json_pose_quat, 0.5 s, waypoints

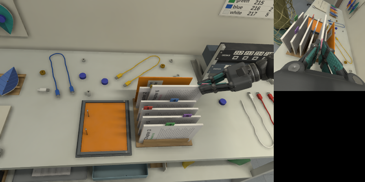R 830 -54 1004, -50 65 -57, 74 66 10, 7. Camera 306 -67 1522, 53 29 -80, 60 -79 11
{"arm": {"position": [0.830, -0.054, 1.004], "rotation": [0.401, -0.342, -0.818, -0.229], "gripper": 0.007}}

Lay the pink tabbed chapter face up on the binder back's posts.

{"arm": {"position": [0.808, -0.034, 1.141], "rotation": [0.440, -0.380, -0.790, -0.194], "gripper": 0.000}}
